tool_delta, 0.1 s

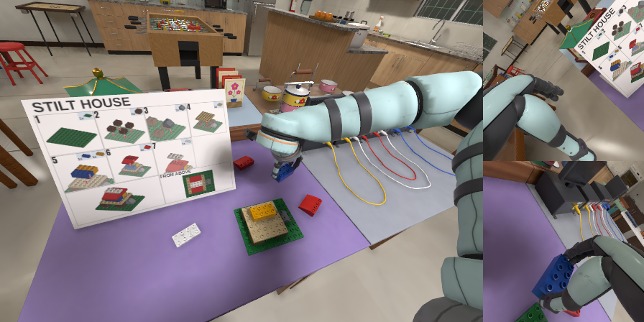R 156 359 346, -1 100 1, 77 0 63, 58, tips 13 8 105, 17 78 106, 3 78 105. L -406 90 34, 0 100 0, 34 0 -94, 81, tips 13 10 103, 18 -89 104, 3 -90 105. Base. Head -21 29. Camera 1244, 7 69 72, 100 -10 0

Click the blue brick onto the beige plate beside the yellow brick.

R473457500500498516486t501524496i500486500m500488499 L500500500500500500500 B500500500 E501500
